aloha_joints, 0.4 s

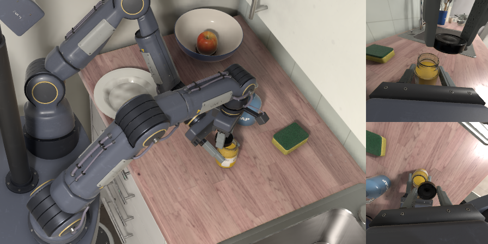R joints -29 43 -6 71 -15 76 -111, 524 -31 136, -1 0 -100, -64 -77 1, 50. L joints -3 47 4 112 127 39 3, 549 -21 48, 58 -75 -33, -79 -61 0, 59. Torso joints 524. Camera 98 -969 1445, 19 60 -78, 98 -20 9
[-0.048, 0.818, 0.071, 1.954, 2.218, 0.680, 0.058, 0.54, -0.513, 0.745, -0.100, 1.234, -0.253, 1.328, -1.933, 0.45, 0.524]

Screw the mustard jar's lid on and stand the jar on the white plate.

[-0.048, 0.820, 0.071, 1.954, 2.218, 0.680, 0.058, 0.45, -0.472, 0.828, -0.040, 1.116, -0.294, 1.366, -2.181, 0.36, 0.524]
